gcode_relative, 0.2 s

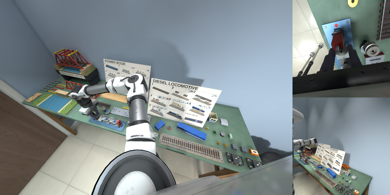R 718 251 59, -5 -6 -100, 87 -50 -1, 33. Base. Camera 248 -19 675, 66 -16 -73, -23 -97 0

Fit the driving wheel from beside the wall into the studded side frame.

G91 G1 X0.2 Y0.8 Z-6.4 A0.0 B0.0 C0.0 S0.0
